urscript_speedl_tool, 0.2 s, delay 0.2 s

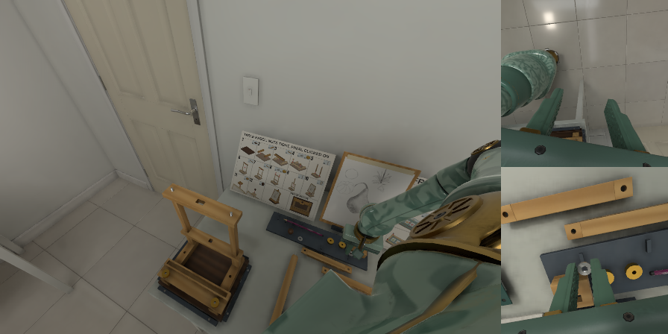R 360 704 329, 1 100 0, -91 1 41, 17. L -515 396 -47, 1 100 -1, -71 1 70, 54. Base. Head -35 42. Camera 765, 0 67 74, 100 0 0

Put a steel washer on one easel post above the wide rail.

speedl(in_tool([0.049, 0.170, -0.145, 0.00, -0.02, -0.25]), a=5) # right
rq_move(222) # right
speedl(in_tool([0.000, 0.000, 0.000, 0.00, 0.00, 0.00]), a=5) # left
rq_move(129) # left
set_base([0.000, 0.000, 0.00])
set_head([0.00, 0.00])
